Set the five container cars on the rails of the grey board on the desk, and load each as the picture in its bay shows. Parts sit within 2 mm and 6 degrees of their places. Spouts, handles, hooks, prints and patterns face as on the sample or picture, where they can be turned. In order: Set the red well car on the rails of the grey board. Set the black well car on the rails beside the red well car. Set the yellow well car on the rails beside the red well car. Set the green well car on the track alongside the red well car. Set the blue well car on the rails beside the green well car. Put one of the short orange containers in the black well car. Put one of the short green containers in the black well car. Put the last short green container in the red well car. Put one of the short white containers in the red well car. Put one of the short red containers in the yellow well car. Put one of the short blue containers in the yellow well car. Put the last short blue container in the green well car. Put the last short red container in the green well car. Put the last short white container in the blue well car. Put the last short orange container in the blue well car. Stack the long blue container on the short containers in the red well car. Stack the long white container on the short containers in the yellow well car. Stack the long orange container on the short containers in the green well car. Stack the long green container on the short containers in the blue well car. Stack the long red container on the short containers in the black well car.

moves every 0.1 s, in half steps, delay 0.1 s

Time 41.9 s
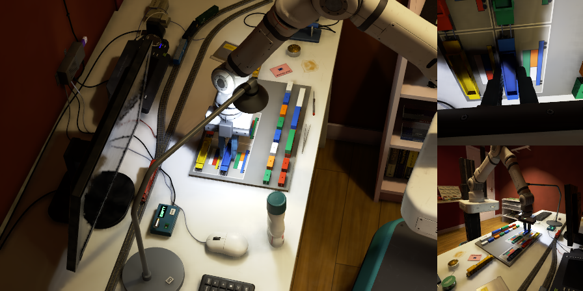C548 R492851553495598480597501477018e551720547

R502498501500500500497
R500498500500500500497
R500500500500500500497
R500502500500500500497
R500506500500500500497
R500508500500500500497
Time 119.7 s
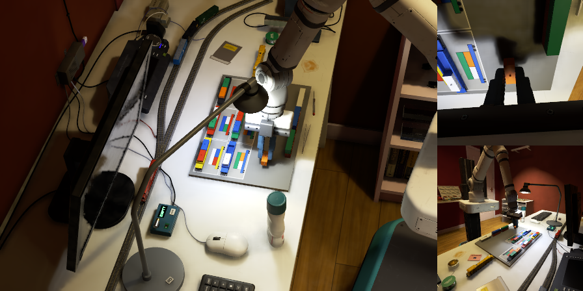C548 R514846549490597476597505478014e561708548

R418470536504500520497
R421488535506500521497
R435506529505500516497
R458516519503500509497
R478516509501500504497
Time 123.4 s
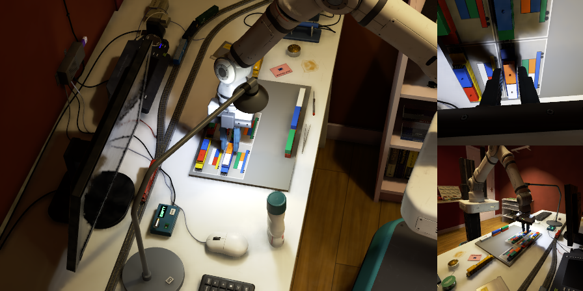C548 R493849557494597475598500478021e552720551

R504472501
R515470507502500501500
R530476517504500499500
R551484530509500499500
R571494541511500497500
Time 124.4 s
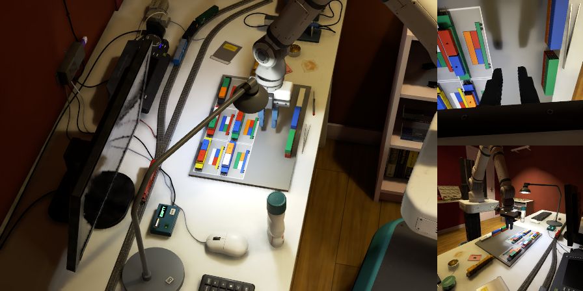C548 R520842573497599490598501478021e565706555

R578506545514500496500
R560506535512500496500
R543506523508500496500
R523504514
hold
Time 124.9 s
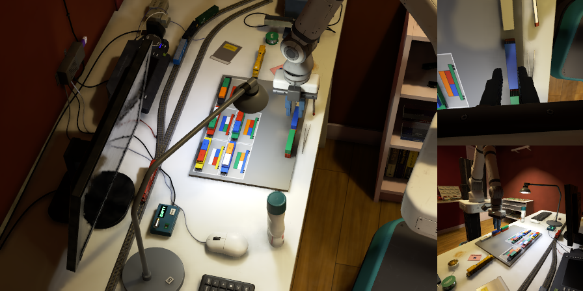C548 R537844582499600499598500478021e572702559

R502500501502500501500
hold
hold
hold
R497508501
R497516501
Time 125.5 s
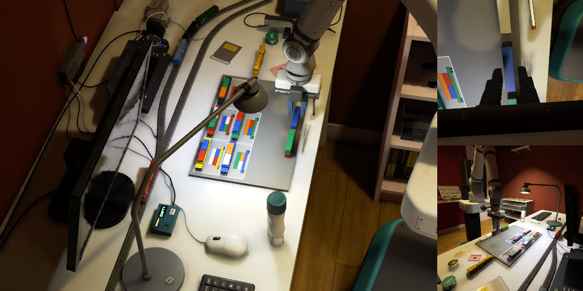C548 R537844582499600500598501478021e572702560

R497520501
R500516500
R501510498
hold
hold
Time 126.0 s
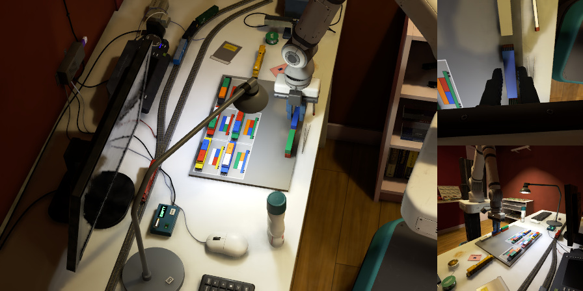C548 R537848582499600500598501478021e570705561

R502498501500500500497
R502498501500500500497
R500500500500500500497
R500500500500500500497
R500500500500500500497
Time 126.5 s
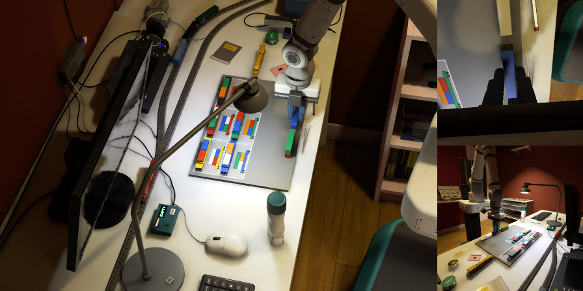C548 R537848582499600500598501478016e570705561

R500500500500500500497
R500500500
R500500500500500500497
R498498499500500500497
R489494501500500500497
R476488502500500500497
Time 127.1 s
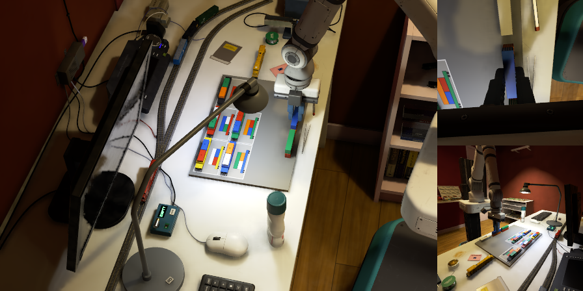C548 R536848582499600500598501478014e570705561

R454482504500500500497
R433476505500500500497
R414474505500500500497
R403474505500500500497
R397480505500500500497
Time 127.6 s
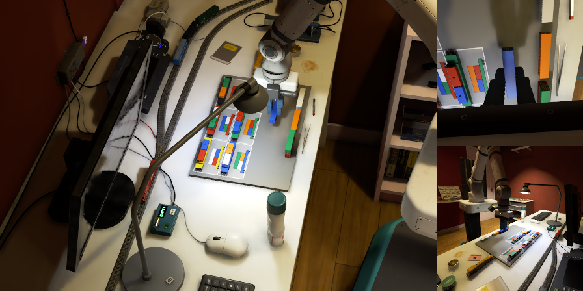C548 R520842583499600500598501478014e567706558

R396486507500500500497
R397498505500500500497
R399506506500500500497
R408514505499500502497
R422518505501500503497
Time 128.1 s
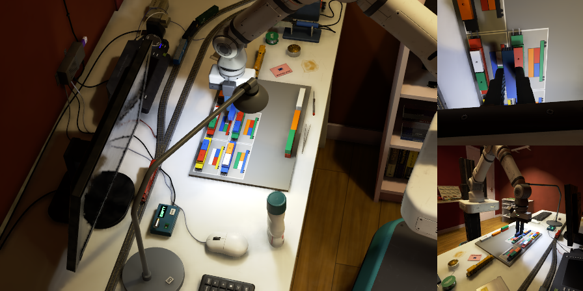C548 R494841585500600500598500478014e557717557

R444516504501500503497
R463512502500500500497
R485506501500500500497
R496502501499500502497
R500498500501500503497
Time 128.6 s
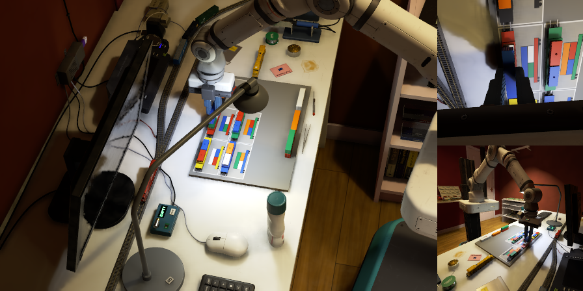C548 R483845585500600500598500478014e550728557

R502498501500500500497
R500500500500500500497
R500500500500500500497
R500500500500500500497
R500498500500500500497
R500498500500500500497
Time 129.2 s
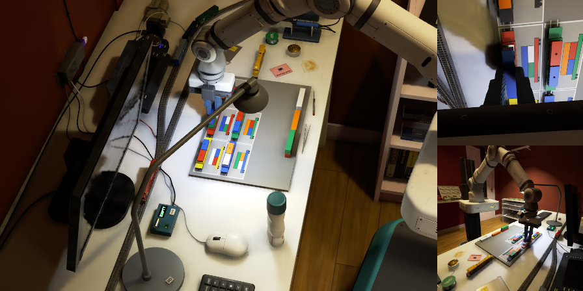C548 R483844586500600500598500478014e550727557

R502498501500500500497
R502498501500500500497
R502498501500500500497
R502498501500500500497
R500500500500500500497
R500500500500500500497
R500500500500500500497
R500502500500500500497
R501506498500500500497
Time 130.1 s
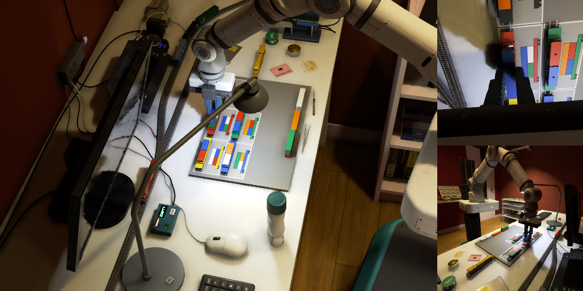C548 R483844586500600500598500478014e550727557

R503510499500500500497
R503510499500500500497
R501508498500500500497
R501506498500500500497
R501504498
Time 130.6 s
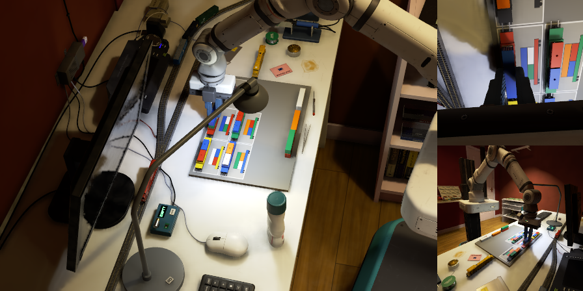C548 R483847585500600500598500478014e550728557

hold
hold
hold
R500500500
R500500500500500500497
R500500500500500500497
hold
R500500500500500500497
R500500500500500500497
R500500500500500500497
R500500500500500500497
R500500500500500500497
R502500501500500500497
R502500501500500500507
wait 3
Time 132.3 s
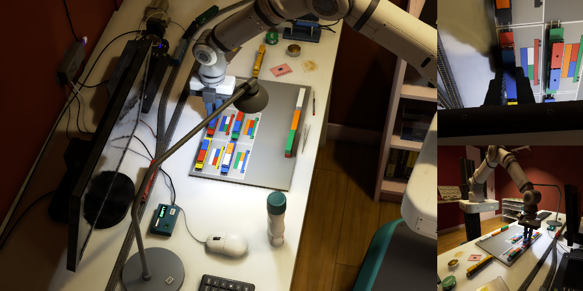C548 R483847585500600500598500478019e549729557

hold
hold
R500494500
R500486500
R501476498
R504468499
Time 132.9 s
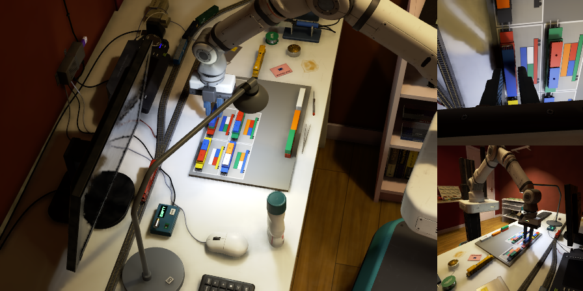C548 R483845585500600500598500478021e550727557

R515466505
R534472511
R558480517
R579490522497500501500
R594498527
